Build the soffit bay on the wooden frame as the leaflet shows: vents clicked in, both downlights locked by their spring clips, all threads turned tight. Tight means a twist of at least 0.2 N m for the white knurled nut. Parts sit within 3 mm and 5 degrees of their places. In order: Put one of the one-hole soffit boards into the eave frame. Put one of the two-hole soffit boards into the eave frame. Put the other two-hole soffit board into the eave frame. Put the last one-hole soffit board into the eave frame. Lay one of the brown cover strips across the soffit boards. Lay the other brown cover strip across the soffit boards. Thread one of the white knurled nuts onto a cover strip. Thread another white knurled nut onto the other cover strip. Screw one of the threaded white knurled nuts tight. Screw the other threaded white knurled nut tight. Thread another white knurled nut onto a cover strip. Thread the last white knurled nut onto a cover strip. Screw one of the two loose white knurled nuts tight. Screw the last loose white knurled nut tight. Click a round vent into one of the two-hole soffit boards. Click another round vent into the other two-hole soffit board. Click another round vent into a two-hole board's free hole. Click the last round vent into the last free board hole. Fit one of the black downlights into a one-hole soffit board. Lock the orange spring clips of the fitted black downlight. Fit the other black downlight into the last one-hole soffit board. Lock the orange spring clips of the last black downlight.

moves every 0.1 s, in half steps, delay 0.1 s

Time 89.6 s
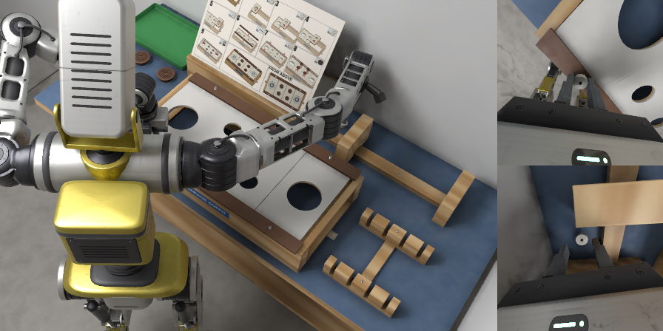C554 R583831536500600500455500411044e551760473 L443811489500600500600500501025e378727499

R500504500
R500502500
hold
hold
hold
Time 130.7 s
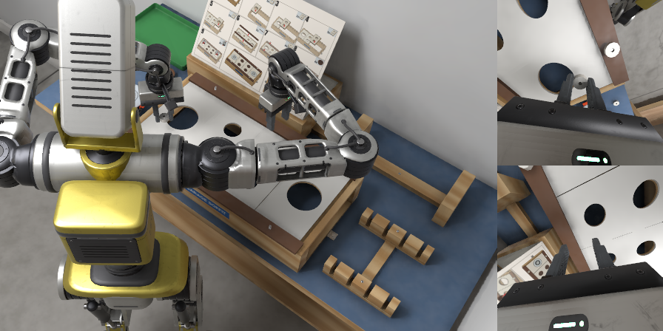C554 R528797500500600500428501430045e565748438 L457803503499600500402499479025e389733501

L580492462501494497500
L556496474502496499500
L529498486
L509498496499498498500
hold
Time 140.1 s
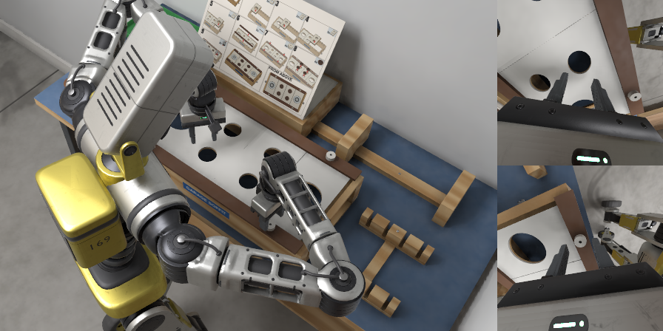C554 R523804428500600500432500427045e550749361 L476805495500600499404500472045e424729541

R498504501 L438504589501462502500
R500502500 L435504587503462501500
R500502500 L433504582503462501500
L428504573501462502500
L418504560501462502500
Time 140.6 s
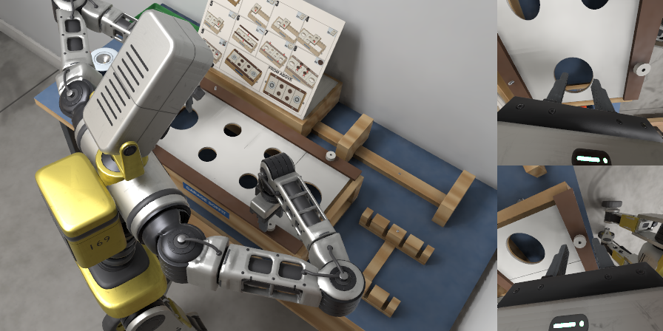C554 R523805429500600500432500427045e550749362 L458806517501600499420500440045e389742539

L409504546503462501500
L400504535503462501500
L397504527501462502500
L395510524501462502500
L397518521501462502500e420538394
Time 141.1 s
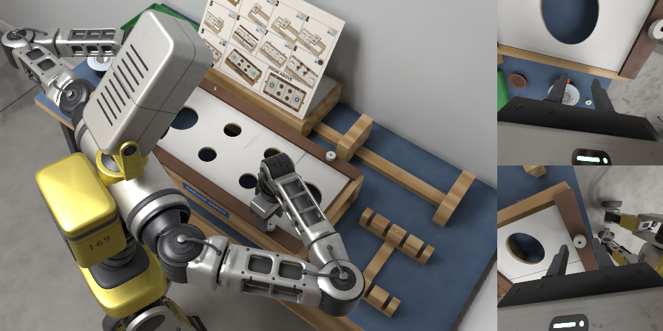C554 R523805429500600500432500427045e550749362 L431808526501600499446500416045e359762517

L397528521501462502500
L399536522501462504500
L404544523501462502500e456498403
L407550521501462502500e465482417
L419558517501464502500e476474439
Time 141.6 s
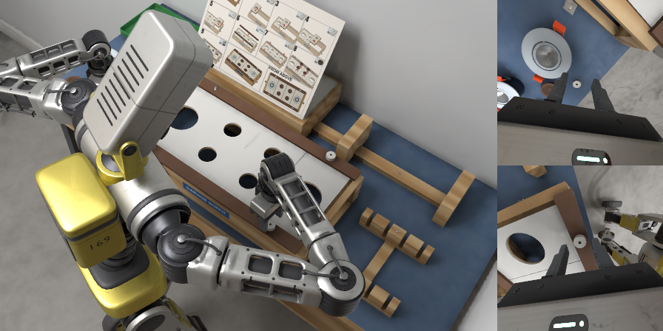C554 R523805429500600500432500427045e550749362 L405818531501600500480500402045e345764490

L434564513501468502500e484462465
L461558509501478502500e491458493
L483546505500490500500e498464511
L494528502e501476514
L498512501e502486510
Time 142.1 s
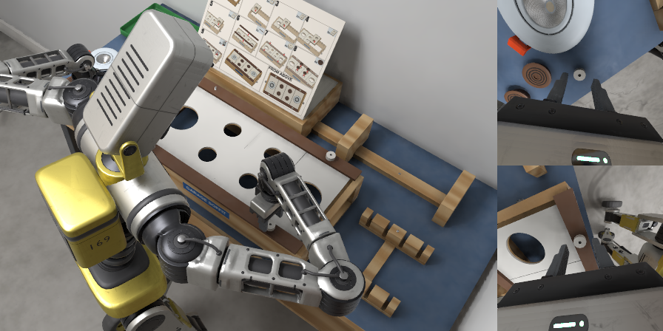C554 R523805429500600500432500427045e550749362 L395832533500600500496500400045e343755488

L502504499e500492504
L502502499
hold
L500500500500498500500
hold
hold
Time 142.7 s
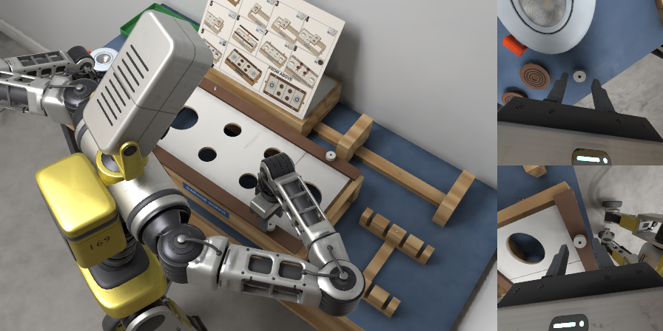C554 R523805429500600500432500427045e550749362 L395832533500600500497500400045e343754489

R500512500 L500512500
R501524502 L499526503
R501530502 L499530503
R500528500 L500526500
R500518500 L500516500
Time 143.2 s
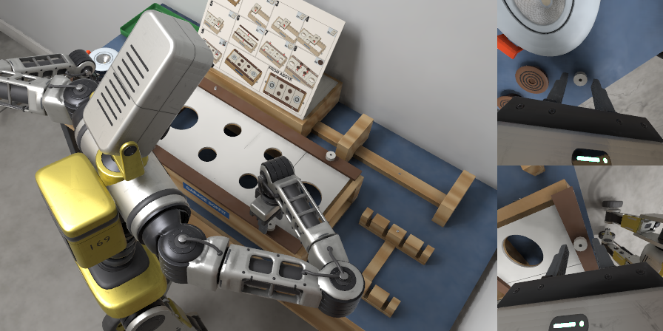C554 R523810429500600500432500427045e550752362 L395837533500600500497500400045e344755491

R500506500 L500506500500500500465
hold
L500498500
hold
hold
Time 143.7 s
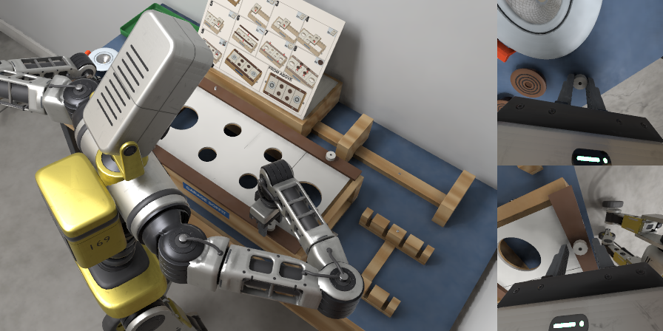C554 R523811429500600500432500427045e550752362 L395839533500600500497500400023e344755491

hold
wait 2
R500500500500484500500 L500478500e496498489
R500500500500462500500 L500452500e495494483
R500500500500432500500 L506428500501492502500e493490481
R500500500500406500500 L516418502501480502500e498492494
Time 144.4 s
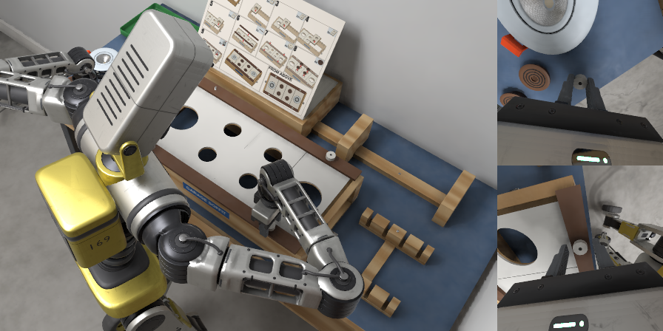C554 R523811429500600500455500411045e550752362 L395829534500600500500500400023e343753488

R500500500500392500500 L538426504500470500500
R500500500500390500500 L560442506500464500500
R500502500500390500500e501492497 L579454510500462500500
R500500500500390500500 L586462511500462500500
R500500500500390500500 L588466511500462500500e546508590
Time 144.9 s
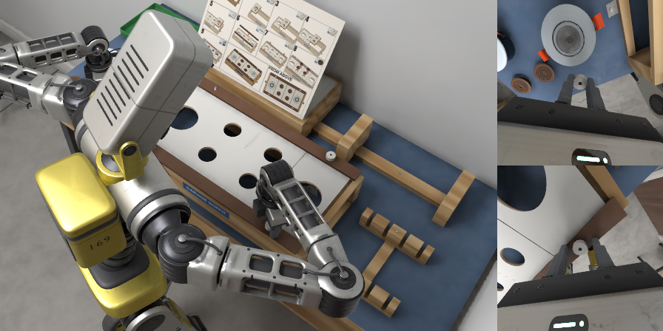C554 R523811429500600500552500415045e550751362 L412814536500600501531501405023e348753502

R500500500500390500500 L590466510499462498500
R500500500500390500500 L592468511499460498500
R500500500500390500500 L592472511500460500500
R500500500500390500500e501490502 L592476511500460500500
R500500500500390500500 L592480511500462500500
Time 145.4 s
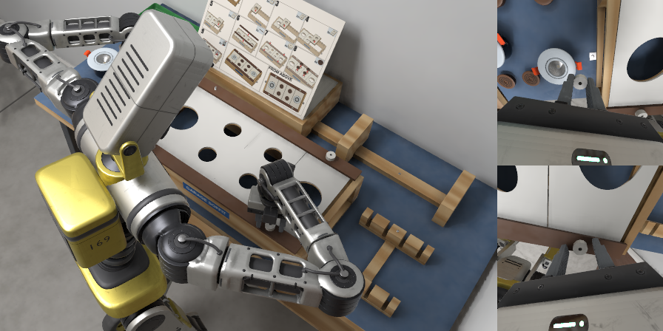C554 R523811429500600500600500500045e550750362 L437806538499600500563500423023e366751525

R500500500501390502500 L595482512502462499500
R500500500501390502500 L594482510501460497500
R502500499500390500500 L594484510499460498500
R500500500500390500500e501494504 L594484510500462500500
R500500500500390500500 L595484512500462500500
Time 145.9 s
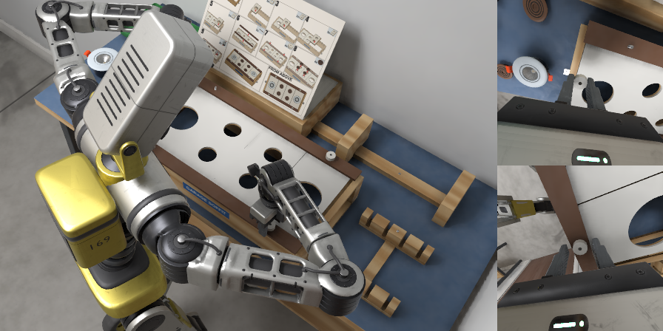C554 R523811429500600500551500586045e550749362 L462801541499600500587500450023e390746540

R500500500500390500500 L595484512502462499500e590476523
R500500500500390500500 L588488511502464499500
R500500500500390500500e501492497 L579492510502468499500
R500500500500390500500 L552504506499478498500
R500500500500390500500 L522512502
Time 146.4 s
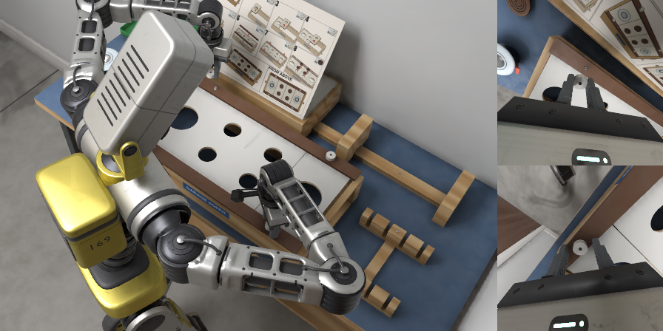C554 R523811429500600500453500588045e550748363 L484799544499600500598500478023e412742544

R500500500500390500500 L505512502
R500500500500390500500 L501508502502498499500
R500500500500390500500e500492500
R500500500500394500500 L500502500500500500500
R500500500500418500500
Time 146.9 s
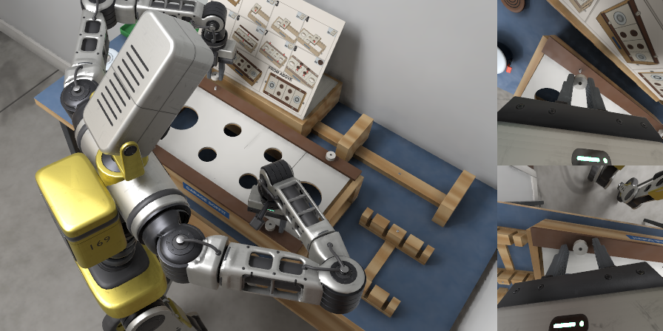C554 R523812429500600500400500507045e550747363 L485801544500600500598500480023e412743544

R500500500500448500500
R500500500500476500500
hold
hold
L500518500
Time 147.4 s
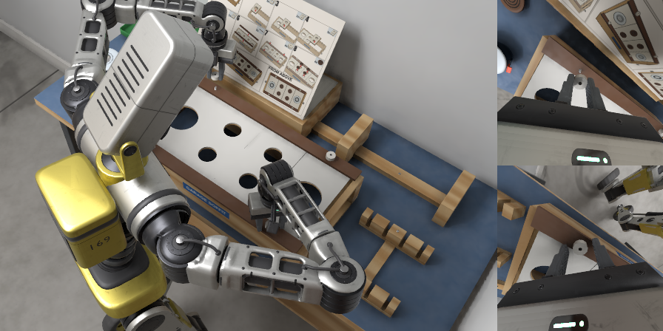C554 R523812429500600500402500483045e550747363 L485801544500600500598500480023e412743544

L500534500
L500540500
L500534500
L500526500
L500516500
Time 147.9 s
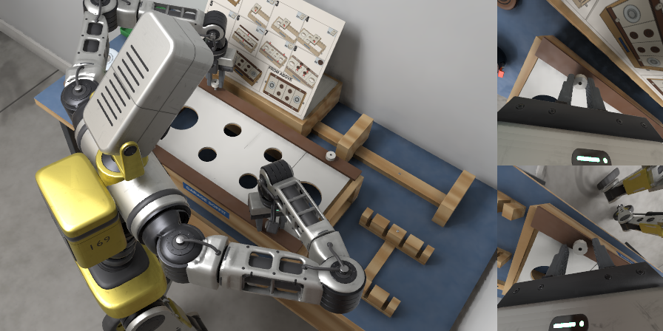C554 R523812429500600500401500483045e550747363 L485809544500600500598500480023e413746544

L500508500
hold
hold
hold
R500498500500500500460 L500506500
R500498500500500500460 L500510500
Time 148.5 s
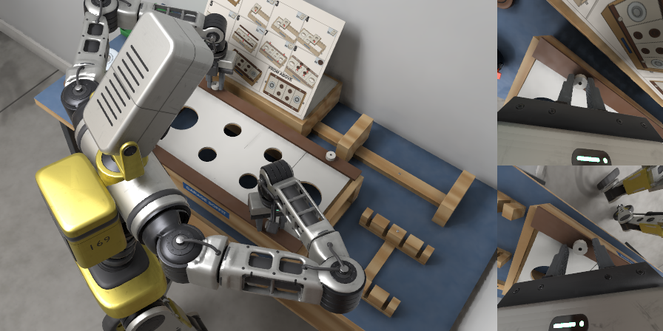C554 R523811429500600500401500483037e550747363 L485811544500600500598500480023e413746544

R500500500500500500463
R500502500500502500500 L500504500500502500500
R500504500500514500500 L500504500500512500500
R500504500500532500500 L500504500500526500500
R500504500500564500500 L500504500500548500500
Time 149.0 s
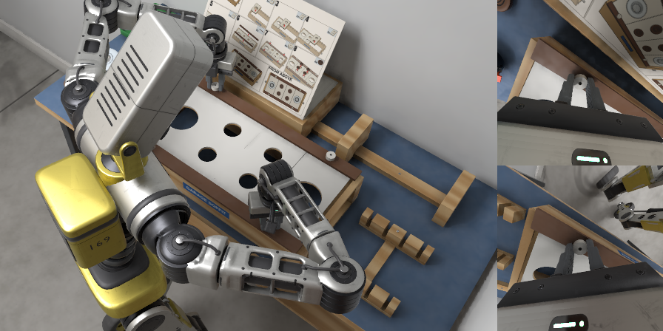C554 R523811429500600500400500494025e550747363 L485811544500600500596500471023e413746544

R500504500500590500500e500502500 L500504500500566500500
R500504500500602500500 L500504500500576500500
R500504500500606500500 L500504500500580500500
R500504500500606500500e500500500 L500504500500580500500
R500504500500606500500 L500504500500580500500
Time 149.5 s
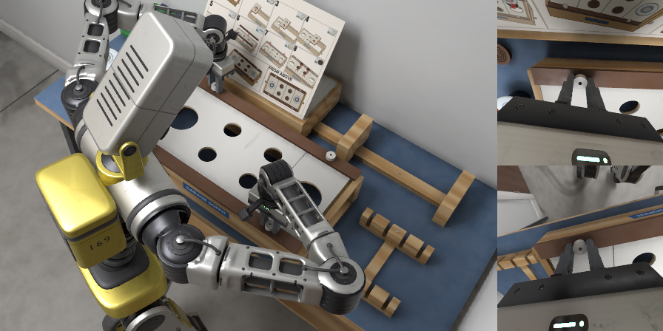C554 R523811429500600500434500575025e550748363 L485811544500600500556500417023e413747544

R500504500500606500500 L500504500500580500500
R500504500500606500500 L500504500500580500500e502494499
R500502500500606500500 L500504500500578500500
R500502500500606500500 L500504500500578500500
R500502500500604500500e501500497 L500504500500580500500
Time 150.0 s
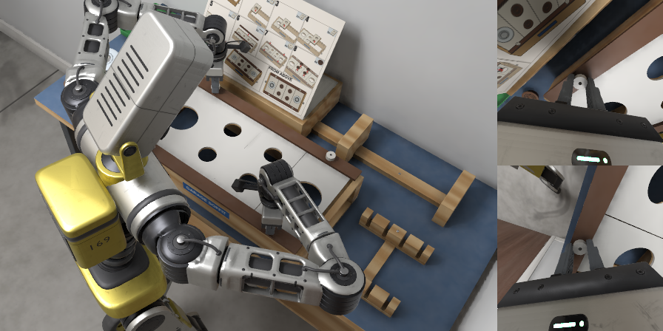C554 R523811429500600500526500597025e550749363 L485811544500600500487500401023e413746544

R500502500500604500500 L500504500500580500500
R500502500500604500500 L500502500500580500500
R500502500500604500500 L500502500500580500500
R500502500500604500500e500502500 L500502500500580500500
R500502500500604500500 L500502500500578500500
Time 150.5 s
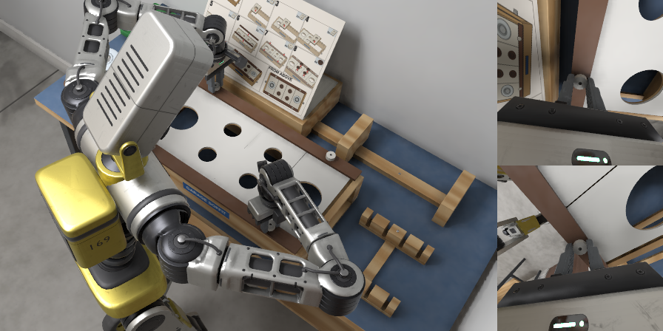C554 R523811429500600500594500534025e550750362 L485811544500600500423500436023e413747544

R500502500500604500500 L500502500500578500500
R500502500500604500500 L500502500501578502500
R500502500500604500500e500500500 L500502500501578502500e506494500
R500502500500606500500 L500502500500578500500
R500502500500606500500 L500502500500578500500
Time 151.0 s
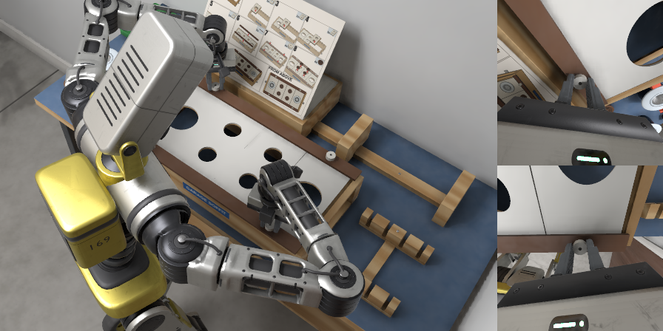C554 R523811429500600500581500441025e550750362 L485811544500600500400500503023e413746544

R500502500500604500500 L500502500500578500500
R500502500500604500500 L500502500500578500500
R500502500500604500500e500500500 L500502500500578500500
R500502500500604500500 L500502500500578500500
R500502500500604500500 L500502500500578500500
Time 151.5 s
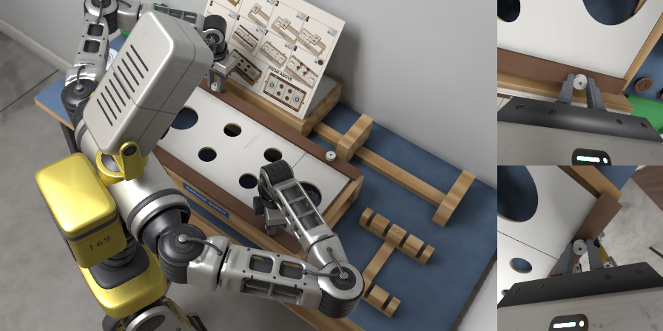C554 R523812429500600500497500400025e550752362 L485812544500600500428500569023e413747544

R500502500500604500500 L500502500501578502500
R500502500500600500500 L500502500500574500500e502496499
R500502500500576500500 L500502500500558500500
R500502500500548500500 L500502500501536502500
R500502500500524500500e500498500 L500502500500518500500
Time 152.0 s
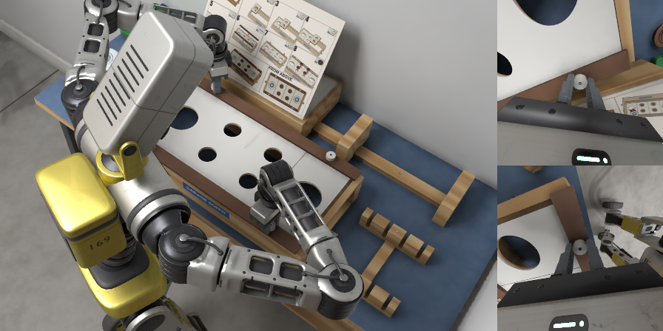C554 R523812429500600500429500430025e550753362 L485812544500600500477500597023e413747544

hold
hold
hold
R500500500500484500511 L500500500500484500513
R500500500500464500500 L500500500500464500500
